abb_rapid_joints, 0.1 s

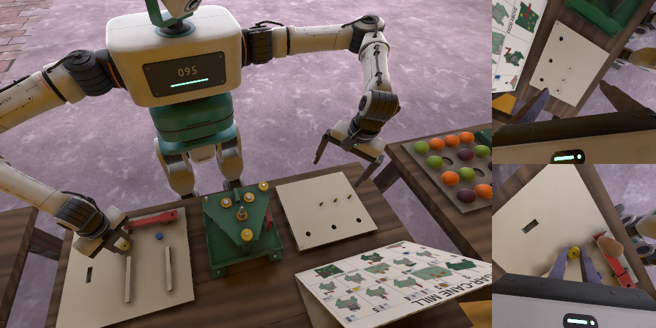R joints 80 71 -108 115 -106 67 7, 365 -335 17, 0 0 -100, -66 75 0, 29. L joints 112 70 -113 106 97 -86 -23, 426 371 189, 0 0 -100, -85 -53 0, 128. Torso joints 386. Base. Camera 688 -46 760, -54 22 -81, 35 94 2
T_ROB_R: MoveAbsJ [79.8,70.5,-107.9,115.3,-106.0,66.8,7.3], vmax, fine, tool0;
T_ROB_R: g_MoveTo 28.7;
T_ROB_L: MoveAbsJ [112.4,69.5,-113.2,106.2,96.8,-86.0,-22.9], vmax, fine, tool0;
T_ROB_L: g_MoveTo 127.8;
Set_torso [385.7];
Set_base [0.0,0.0,0.0];

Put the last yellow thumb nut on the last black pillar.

T_ROB_R: MoveAbsJ [83.2,71.8,-105.7,118.4,-103.0,71.7,0.4], vmax, fine, tool0;
T_ROB_R: g_MoveTo 0.0;
